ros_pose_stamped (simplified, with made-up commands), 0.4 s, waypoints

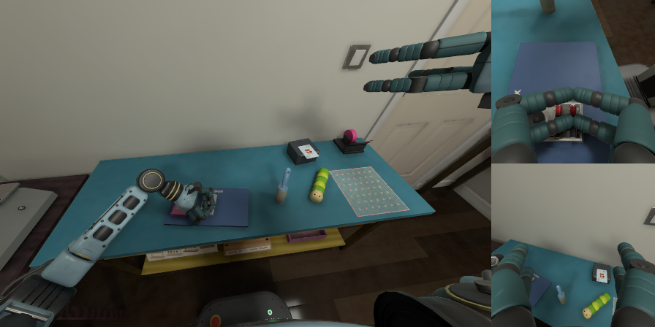R 381 -292 477, 87 36 -33, 37 -93 -4, 112, tips 19 -66 131, 19 66 131, -19 66 131, -19 -66 131. L 421 66 33, -12 -69 -71, -98 18 -1, 0, tips 19 6 109, 19 -7 109, -19 -7 108, -19 7 108. Base. Camera 129 -12 559, 68 -9 -72, -13 -99 0
right_pose: {position: {x: 0.3807, y: -0.2922, z: 0.4768}, orientation: {x: -0.802, y: -0.144, z: -0.566, w: 0.125}}
right_gripper: {position: 0.1117}
right_thumb: {thumb_x: 0.0186, thumb_y: -0.0659, thumb_z: 0.1312}
right_index: {index_x: 0.0186, index_y: 0.0657, index_z: 0.1312}
right_middle: {middle_x: -0.0186, middle_y: 0.0657, middle_z: 0.1312}
right_ring: {ring_x: -0.0186, ring_y: -0.0657, ring_z: 0.1312}
left_pose: {position: {x: 0.4207, y: 0.0662, z: 0.0325}, orientation: {x: 0.592, y: -0.710, z: 0.248, w: 0.290}}
left_gripper: {position: 0.0000}
left_thumb: {thumb_x: 0.0186, thumb_y: 0.0061, thumb_z: 0.1090}
left_index: {index_x: 0.0186, index_y: -0.0066, index_z: 0.1091}
left_middle: {middle_x: -0.0186, middle_y: -0.0068, middle_z: 0.1078}
left_ring: {ring_x: -0.0186, ring_y: 0.0069, ring_z: 0.1077}
base: {forward: 0.0000, left: 0.0000, turn_left: 0.000}

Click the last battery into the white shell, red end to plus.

right_pose: {position: {x: 0.3832, y: -0.2914, z: 0.4764}, orientation: {x: -0.803, y: -0.144, z: -0.565, w: 0.125}}
left_pose: {position: {x: 0.4211, y: 0.0667, z: 0.0384}, orientation: {x: 0.593, y: -0.708, z: 0.247, w: 0.294}}
left_thumb: {thumb_x: 0.0186, thumb_y: 0.0045, thumb_z: 0.1082}
left_index: {index_x: 0.0186, index_y: -0.0048, index_z: 0.1077}
left_middle: {middle_x: -0.0186, middle_y: -0.0047, middle_z: 0.1078}
left_ring: {ring_x: -0.0186, ring_y: 0.0048, ring_z: 0.1078}
